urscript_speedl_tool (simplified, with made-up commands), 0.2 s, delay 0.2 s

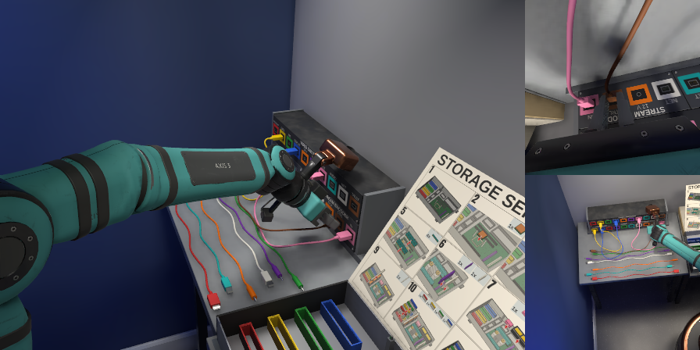R 169 580 842, 65 71 26, -36 0 93, 16. Camera 641, 1 48 88, 100 -2 0

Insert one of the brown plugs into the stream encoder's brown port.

speedl(in_tool([-0.015, 0.001, 0.012, 0.00, 0.00, 0.00]), a=5)
rq_move(255)
